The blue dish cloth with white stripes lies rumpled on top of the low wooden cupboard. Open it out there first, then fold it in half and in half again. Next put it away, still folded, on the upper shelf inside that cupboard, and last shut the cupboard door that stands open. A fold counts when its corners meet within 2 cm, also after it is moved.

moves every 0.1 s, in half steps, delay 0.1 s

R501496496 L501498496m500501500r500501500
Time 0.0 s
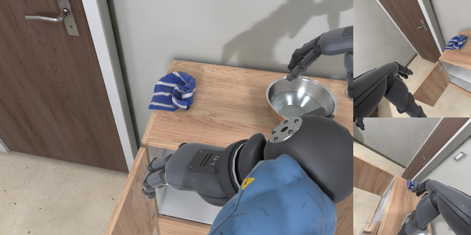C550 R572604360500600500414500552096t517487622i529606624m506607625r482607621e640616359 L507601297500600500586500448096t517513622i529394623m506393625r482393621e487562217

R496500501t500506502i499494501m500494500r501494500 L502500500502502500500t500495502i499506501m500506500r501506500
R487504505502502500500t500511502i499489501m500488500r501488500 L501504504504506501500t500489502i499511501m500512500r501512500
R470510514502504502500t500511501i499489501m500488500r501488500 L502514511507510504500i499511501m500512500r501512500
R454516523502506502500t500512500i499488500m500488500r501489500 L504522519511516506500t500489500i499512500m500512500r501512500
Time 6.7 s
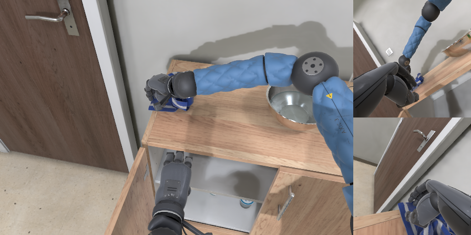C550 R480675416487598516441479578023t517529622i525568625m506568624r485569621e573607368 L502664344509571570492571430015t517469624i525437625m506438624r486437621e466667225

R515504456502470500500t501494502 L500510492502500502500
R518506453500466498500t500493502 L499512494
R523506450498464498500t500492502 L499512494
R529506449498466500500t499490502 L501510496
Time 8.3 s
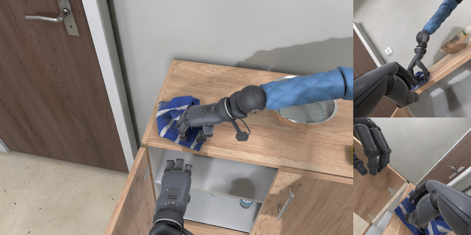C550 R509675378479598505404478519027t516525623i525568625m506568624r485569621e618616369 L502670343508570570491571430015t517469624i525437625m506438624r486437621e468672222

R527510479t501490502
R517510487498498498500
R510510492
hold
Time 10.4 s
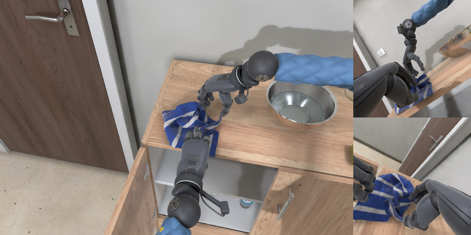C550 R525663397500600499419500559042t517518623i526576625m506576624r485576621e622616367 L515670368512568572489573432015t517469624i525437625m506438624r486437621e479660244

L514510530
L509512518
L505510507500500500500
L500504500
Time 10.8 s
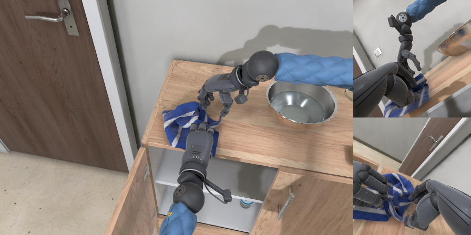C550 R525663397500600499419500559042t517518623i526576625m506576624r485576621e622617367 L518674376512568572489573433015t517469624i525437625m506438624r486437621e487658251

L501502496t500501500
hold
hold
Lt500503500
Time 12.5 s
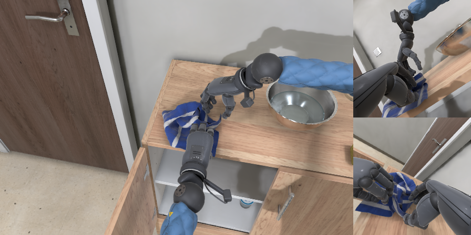C550 R527665394500600500414500552037t517520624i526573625m506574624r485573621e625621367 L518674376513568572489573433014t517468624i525437625m506438624r486437621e487659251

R510528490t500503500i500497500m500497500r500498500 Lt500508501
R505528495t500507499i500497500m500498500r500495500
R503522496t499497501i500501501r500498500 Lt499508501
R503512496t500503500i500496500m500496500r500495500
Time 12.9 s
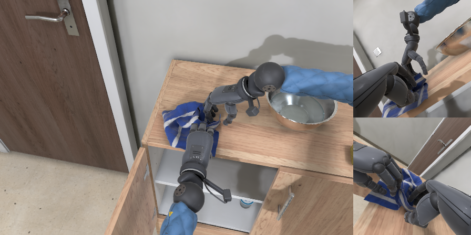C550 R529671392500600500412500547027t517527623i526569624m506571624r485570621e627629367 L518674376513568572489573433014t517468623i525437625m506438624r486437621e487659251

Rr500495500
R503498496t500504500i500495500m500496500r500495500
Rt500503500i500496500m500496500r501494500 Lt499508501
Rt500503500i500496500m500496500r500494500
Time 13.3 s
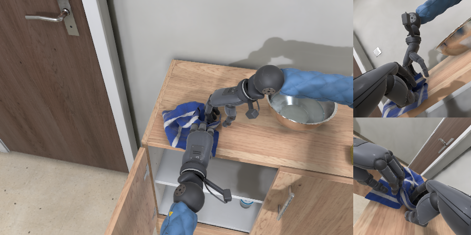C550 R529673392500600500412500547020t517529623i525565625m506566624r486564621e628630367 L518674376513568572489573433014t517469623i525437625m506438624r486437621e487659251

Rt500503500i500495500m500496500r501494500
Rt500503500i500495500m500495500r501494500 Lt499508502
Rt500504500i500495500m500496500r501494500
Rt500504500i500495500m500495500r501494500 Lt499509502
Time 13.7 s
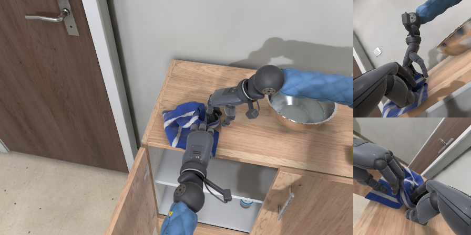C550 R529672392500600500412500547011t517533623i525559625m506561624r487556621e628630367 L518674376513568572489573433015t517469624i525437625m506438624r486437621e487659251

Rt500504500i500495500m500495500
Rt500504500i500495500m500495500 Lt500509501
Rt500504500i499495500m500495500r500498499
Rt500504500i499494500m500495500r500495500
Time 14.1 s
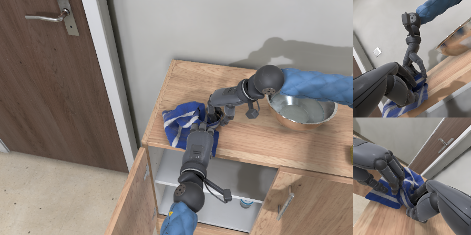C550 R529672392500600500412500547002t517537623i524554625m506556624r487552621e628630367 L518674376513568572489573433015t517469624i525437625m506438624r486437621e487659251

Rt500504500i499494499m500495500
Rt500505500m500495500
Rt500506500m500495500
Rt501512496i499492497m500497498
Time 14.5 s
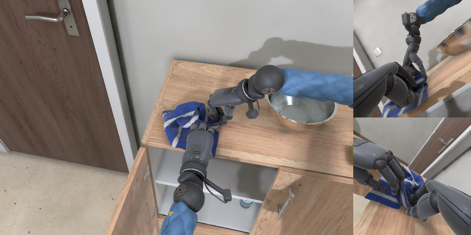C550 R529672392500600500412500547000t517537625i524552625m506551625r487548621e628630367 L518674376513568572489573433015t517469623i525437625m506438624r486437621e487659251

Rt503525490i499484493m500493496
Rt505537482i498477489m500489494 Lt499509502
Rt505537482i498477489
R502496500
R503496505502496500500t505534482
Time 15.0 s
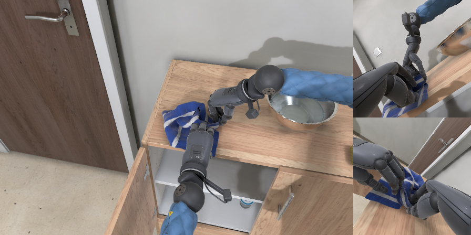C550 R529672392500600500412500547000t516541624i524552625m506550625r487547621e628630367 L518674376513568572489573433015t517469624i525437625m506438624r486437621e487659251

R505494513502494502500m500489494
R507490524501492504500 Lt500510501
R509488535503488505500
R512488543505486507500
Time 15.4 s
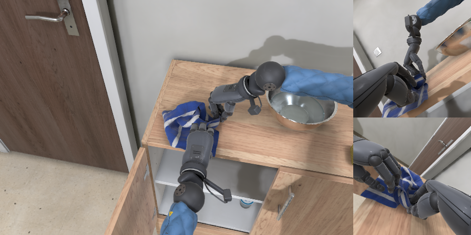C550 R530672396498600500410498544000t516541624i524552625m506550625r487547621e628632366 L518674376513568572489573433015t517469624i525437625m506438624r486437621e487659251

R511492547505486507500
R509496547503488507500
R507498546503490507500
R507500544503492507500
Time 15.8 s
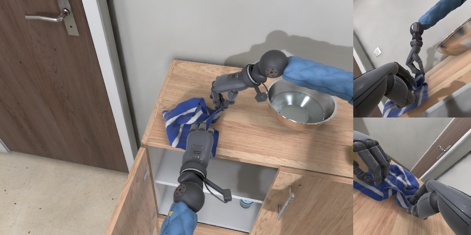C550 R531671407493600502406493534000t516541624i524552625m506550625r487547621e628631367 L518674376513568572489573433015t517469624i525437625m506438624r486437621e487659251

R506504542503494505500
R504502538503494505500 Lt499509501
R504500531503496505500
R504500519501498504500
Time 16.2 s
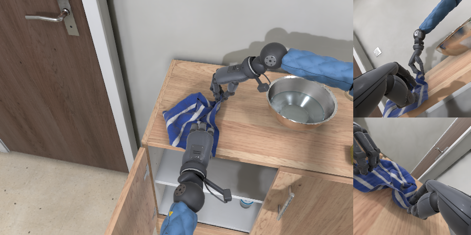C550 R532672418488599504405488528000t516541624i524552625m506550625r487547621e624624368 L518674376513568572489573433015t517469623i525437625m506438624r486437621e487659251

R502498509502498502500
hold
hold
R503498496 Lt499509502
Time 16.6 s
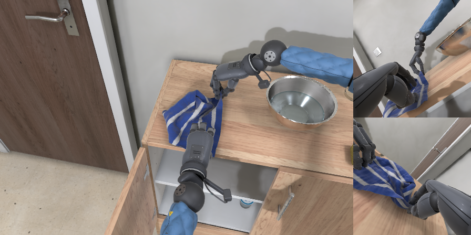C550 R532672420487599504405486527000t516541624i524552625m506550625r487547621e624623368 L518674376513568572489573433015t517470623i525437625m506438624r486437621e487659251

hold
hold
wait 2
R503496495
hold
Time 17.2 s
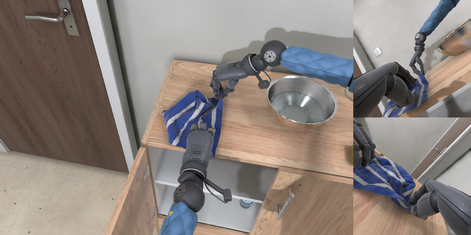C550 R532672420487599504405486527000t516541624i524552625m506550625r487547621e624623368 L518674376513568572489573433015t517469624i525437625m506438624r486437621e487659251

R503496495
hold
hold
R495494497 L494502499
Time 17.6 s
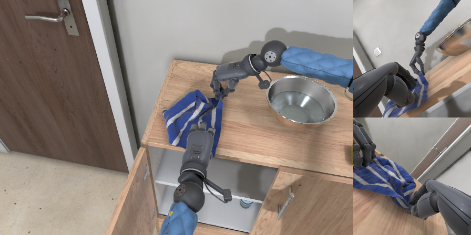C550 R532672420487599504405486527000t516541624i524552625m506550625r487547621e624623368 L518674376513568572489573433015t517469624i525437625m506438624r486437621e487659251

R484492499500502502500 L488502500500498500500
R471488502 L475504501498494500500t499509501
R460484504501504504500 L465504503498492502500
R448482506501504504500 L454504505498492502500
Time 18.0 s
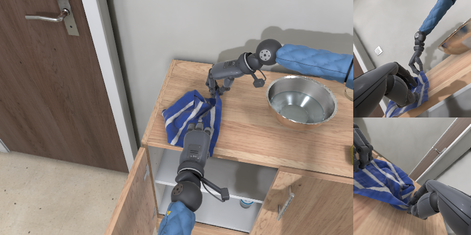C550 R526671421485599505405485528000t516541624i524552625m506550625r487547621e618617369 L514674376511569572491573432015t518469624i525437625m506438624r486437621e486658251

R441482508501504504500 L449506508500490502500t497509501
R437482509503506505500 L447506508500490502500
R437482507503506507500 L450506506498490502500
R440484506501504506500 L450504506498490502500t496510501
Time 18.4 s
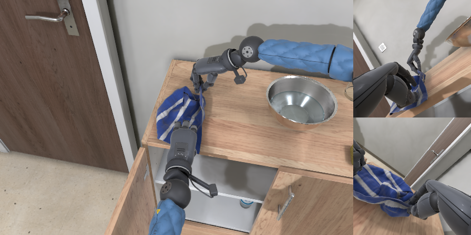C550 R514668424483598506407482532000t516541624i524552625m506550625r487547621e609611371 L505674378507569572494572431014t518469623i525437625m506438624r486437621e486656251

R442488506501504504500 L456504505498490502500
R445492507 L460504504498490502500
R448494504502502502500 L463504503500490500500
R450498504502502502500 L465504503500492500500
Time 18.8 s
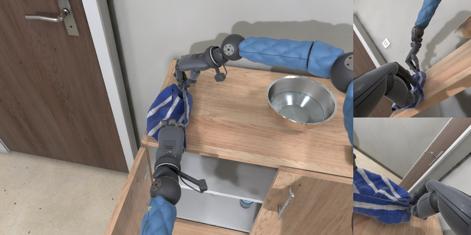C550 R501666426480598507408479534000t516541624i524552625m506550625r487547621e596609372 L496674380502570571498571430015t517469623i525437625m506438624r486437621e486654252

R450498504501504504500 L467504503498492502500t497510502
R450500504 L467504503498492502500
R451498502502502502500 L467504501500492500500
R455498501 L469504502500492500500
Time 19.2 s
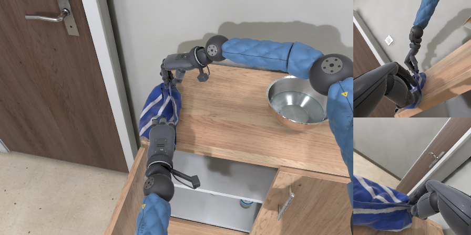C550 R489667427479597507409477535000t516541624i524552625m506550625r487547621e585610372 L490674381498571571502571430014t517469623i525437625m506438624r486437621e487652253

R463498501502502502500 L473506501498492502500
R475498501 L480504498
R484496499 L486504497500496502500
R493498496502500500500 Lt497511502
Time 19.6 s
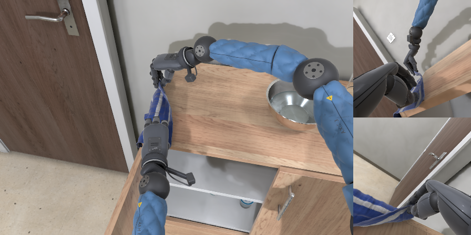C550 R482667428478597508410476536000t516541624i524552625m506550625r487547621e576613371 L485674382496571570505570429014t517468623i525437625m506438624r486437621e488651254

R498496498 L495506495500498500500
hold
hold
hold
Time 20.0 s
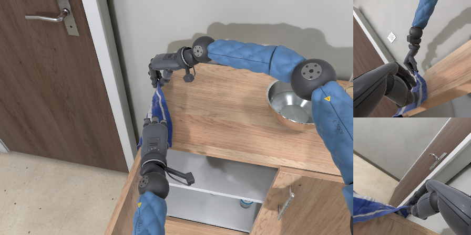C550 R481667428477597509410476536000t516541624i524552625m506550625r487547621e575613371 L485674382495571571505571429014t517468623i525437625m506438624r486437621e488651254

hold
hold
R500498498
Lt497512502
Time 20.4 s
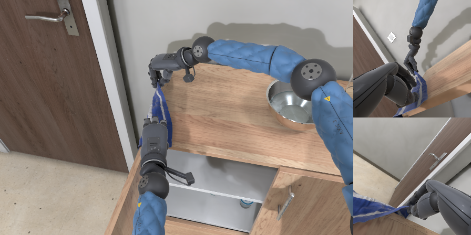C550 R481667428478597509410476536000t516541624i524552625m506550625r487547621e575613371 L485674382495571571505571429014t517468623i525437625m506438624r486437621e488652254

hold
hold
Lt498512501
hold
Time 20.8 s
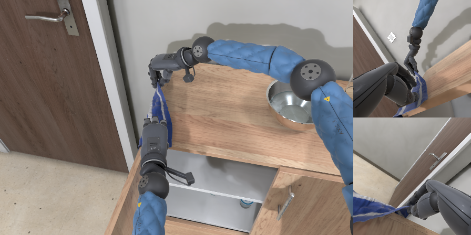C550 R481667428478597509410476536000t516541624i524552625m506550625r487547621e574613371 L485674382495571571505571429014t517468624i525437625m506438624r486437621e488651254

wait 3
Lt497512502
hold
R507496495 L501506494
R518498493 L504506493500500500500
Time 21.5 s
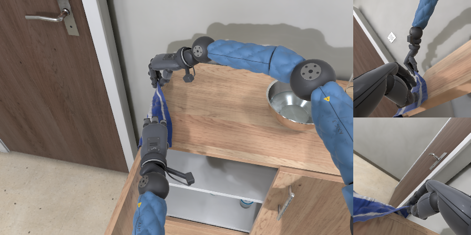C550 R481667428478597509410476536000t516541624i524552625m506550625r487547621e574613371 L485674382495571571505571429014t517469623i525437625m506438624r486437621e488651254

R532502494500498500500 L512506492500504500500t498513502
R544504493500496498500 L520504490500506502500
R557506489498496498500 L529504488500506502500t500514502
R566506487498496498500 L536506485500508500500t501514502
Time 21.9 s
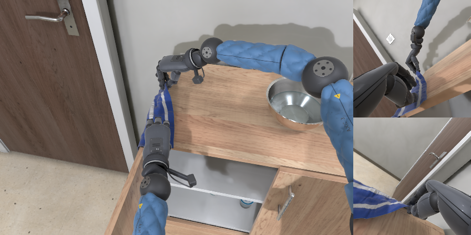C550 R490669427478597508409477534000t516541624i524552625m506550625r487547621e585612372 L489674381497571571502571429014t514468623i525437625m506438624r486437621e487653253

R572508488500496498500e557500502 L538508485502510498500t502514502
R570508488498496498500 L537508487502510500500
R568506487499496496500 L544508487500508500500t503514502
R568508487499496494500 L546510485500508500500t503513502
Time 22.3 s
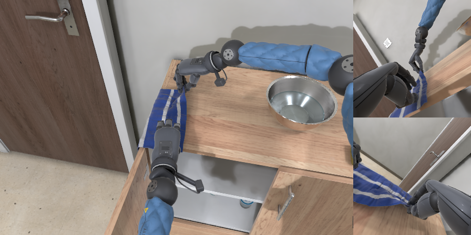C550 R506671425480598507407479531000t516541624i524552625m506550625r487547621e599612372 L497674379502570572497572430014t515468623i525437625m506438624r486437621e486655251

R564504487497498493500 L552508484500510500500t504514502
R562502486497500493500 L557508483500510498500
R562500486496502491500 L561508484500510498500
R562500484496502489500 L562508484500512500500
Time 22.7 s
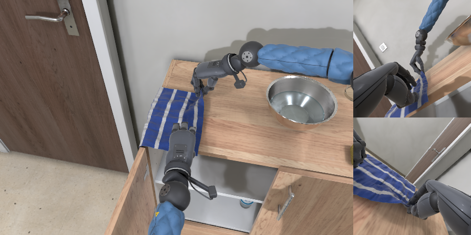C550 R518673423484599505406483531000t516541624i524552625m506550625r487547621e609614371 L507674376507569572493572431014t517468623i525437625m506438624r486437621e485657250

R562500484498502491500 L564508485500512500500
R562500484498502491500 L563508482500510500500e504512503
R556500485496502491500e537526489 L557508483500510500500
R548500487498502491500 L548508487500508500500t501515502
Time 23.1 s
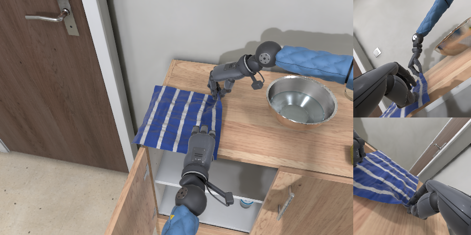C550 R532674420491600503406490533000t516542624i524552625m506550625r487547621e621619369 L520674373512569572487573433014t517468623i525437625m506438624r486437621e486659249

R535496489499502494500 L537506489500506500500
R524498491 L528506492500504500500
R514498493498500498500 L513508495
hold
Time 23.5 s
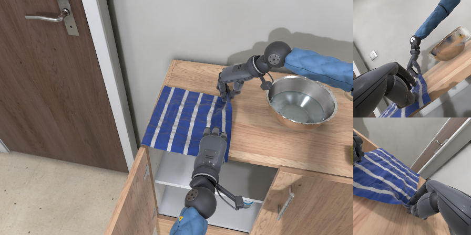C550 R538674419494600502406494534000t516542624i524552625m506550625r487547621e627628367 L527674372515568571484573433014t517468623i525437625m506438624r486437621e487661250

hold
L502508498
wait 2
R505496495
Lt500515503
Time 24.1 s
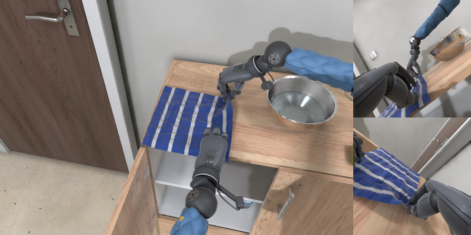C550 R538674419495600502406495534000t516542624i524552625m506550625r487547621e627627367 L527674372515568571484573433014t517468623i525437625m506438624r486437621e487661250

hold
hold
hold
R505496497t505531485i498478490m500491495r500502500 L500508498
Rt503514493i500495498m500502498r499510501 L500506498
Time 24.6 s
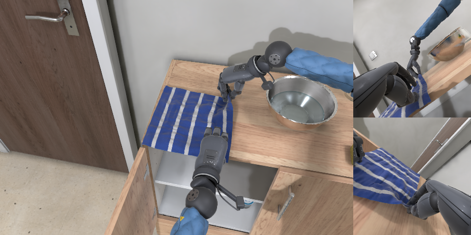C550 R539674419495600502406494534000t516542624i524552625m506550625r487547621e627628367 L527674372515568571484573433014t517468624i525437625m506438624r486437621e487661250

R507496497500498500500t501489500i501514501m500517500r498520501 L502502498500500498500t501516502
R509494496t501477500i502522499m500521500r498523501 L502498498
R509492496500498500500t501474501i502523499m500518500r499515499 L501494496
R509492496t500482500i501515498m500513499r499508499 L499492494
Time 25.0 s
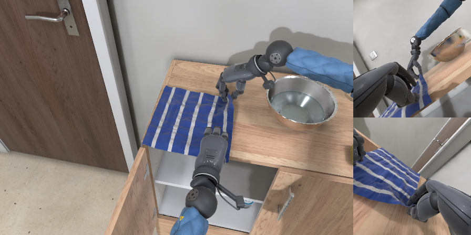C550 R540674419495600502406495533021t517529624i525566625m506566625r486568622e628630367 L527673372516568572485573434017t517471624i525437625m506438624r486437621e487660250

R509486496500498498500t500494500i501505500m500507500r499505499 L489494483502500498500t500511501
R509478496500496498500m500503500 L475496470507498497500t499511500i500498500m500497500r500498500
R505468495500496498500t500501500 L461500453513496497500t498514499i501492500m500492500r499492500e473550452
R500464498500496498500 L451506441519496496500t498517498i501487500m500487500r499490500e470562437
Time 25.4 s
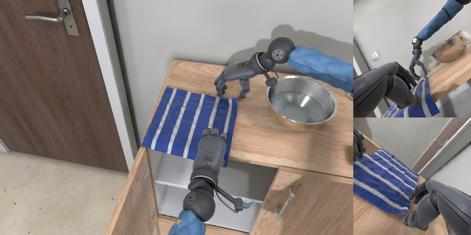C550 R541671419496600501405496531041t517518624i526575625m506575624r485574621e628630367 L525672369516566573486575435024t518478625i525437625m506437624r486436621e484663247

R488468500498496498500 L448508444521496496500t499503499i501488500m500488500r499490500
R471480500498494498500 L448514457521496496500t500496499r499493500
R448492504500494498500 L448520473521494496500t500492500m500497500
R430504504501496496500 L450526486519494496500
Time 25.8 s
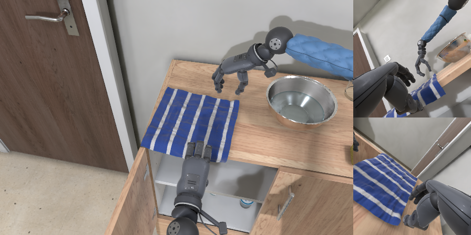C550 R536666420498600501404498527040t517519623i526575625m506575624r485575621e619613368 L512675358515553584491585448047t517487624i526424625m506423624r485424621e482681231

R422510504501496496500 L451528492519494496500
R425510505498496498500 L454528495519494498500
R444506503 L468520496515494499500
R465502499500498500500 L480510496509496498500
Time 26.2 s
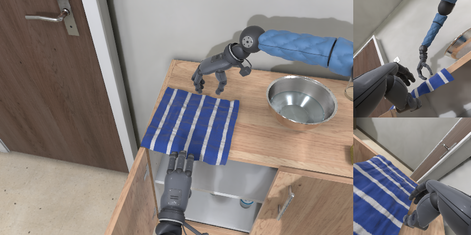C550 R521668422500600500403501525040t517519623i526575625m506575624r485575621e604607370 L503680357513542590495591459044t517484624i526423625m506423624r485423621e490689228

R484498497 L490502498504498499500
hold
L500496498
hold
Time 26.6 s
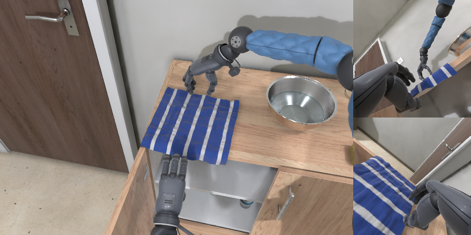C550 R516669422501600500403501524040t517519623i526575625m506575624r485575621e599607371 L500682357511538592496593463044t517483624i526423625m506423624r485423621e493692228

R503498496 L500496500t500501500i500498500m500498500r500498500
R504500493502502502500 L497498516502500500500e503486523
R505504487502506502500 L495498536506500501500t500500499i500500499m500501500r500500499e511474543
R505508485 L498498549506500499500t500499500i500501500m500501500r500501500e519464557
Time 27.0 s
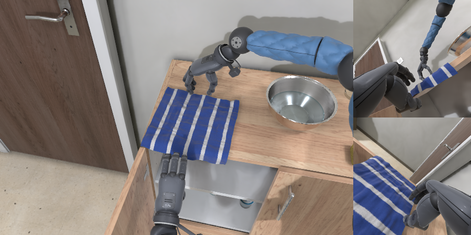C550 R516669422500600500403500524040t517519623i526575625m506575624r485575621e600607371 L499682358511537592496593463045t517484624i526422625m506422625r485422621e494691229

R505514487502504502500 L502498549504500499500e522458562
R504516493 L507496546e521454557
R503514495500500500500 L510496539e518454553
R501514496 L510496529e512456543
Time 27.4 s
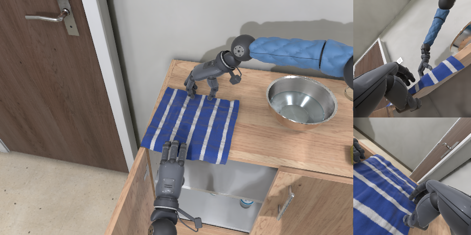C550 R517673420498600501404498527040t517519623i526575625m506575624r485575621e602608371 L500682369512534593496594466044t517483624i526423625m506423624r485423621e498682241

R501512496 L504494519t500498500i500503500m500503500r500503500e504462531
R501508496 L501492504t500496500m500501500e495478515
R501504496 L500492492t501489498i500506499m500503499r501506500
R501500496 L499492485t500496500i500504500m500504500
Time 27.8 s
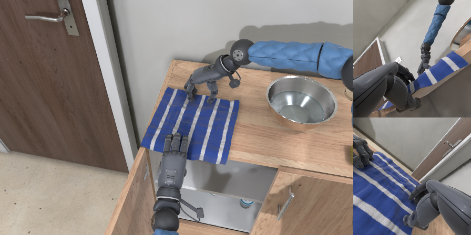C550 R517676420499600501404499527040t517518623i526575625m506575624r485575621e602609371 L501682374512534593496594466039t517481624i526425625m506424624r485425621e498676247

L497496483t500495499i500504499m500502500r500505500
L499494485t501488497i499508498m500504499r500504500
L499494487t500498500i500504500m500503500r500505500e487500493
R503500496 L502492492t500499501i499507501m500508501r500505500e486494497
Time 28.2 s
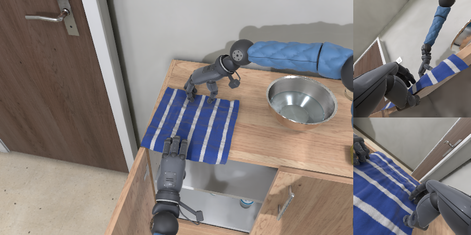C550 R517676420499600501404499527040t516518623i526575625m506575624r485575621e602609371 L500681372511534593496594466024t517471622i525433623m506428624r485431621e495678243

L501488494t499507502i500501501m500509501r500505500e490494500
Rt501501500 L501488494i500504500m500504500r500504500e494494501
L501490494t500497499m500501499r500504500
L501490494t502483496i499509498m500503499r500504500
